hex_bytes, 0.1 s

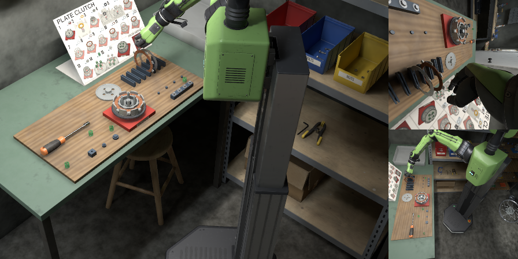R -175 1296 1901, -53 68 51, -46 28 -85, 14, tips 15 32 125, 23 61 126, 6 61 125, -10 40 66. Base. Camera 2317, 3 69 73, 100 -4 0

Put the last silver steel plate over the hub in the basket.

89C7DA7CC79886489EDA7800800800800800800800800800800800800800800800
